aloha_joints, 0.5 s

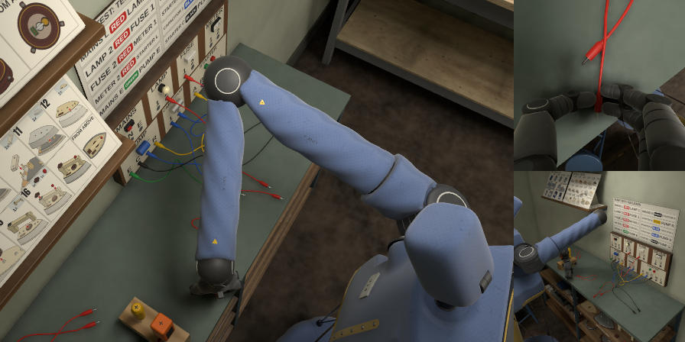R joints 107 9 -125 128 -62 -7 -14, 521 -6 3, 8 -10 -99, -80 -60 0, 7, tips 0 -17 159, 15 11 161, -15 14 159. Torso joints 684. Base. Camera 353 367 1489, 12 -47 -87, -92 -37 7
[1.860, 0.157, -2.180, 2.225, -1.078, -0.128, -0.251, 0.04, 0.000, -0.017, 0.159, 0.015, 0.011, 0.161, -0.015, 0.014, 0.159, 0.684, 0.000, 0.000, 0.000]

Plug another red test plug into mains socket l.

[1.866, 0.156, -2.176, 2.229, -1.083, -0.125, -0.243, 0.00, 0.000, -0.007, 0.153, 0.015, 0.003, 0.155, -0.015, 0.009, 0.156, 0.683, 0.000, 0.000, 0.000]
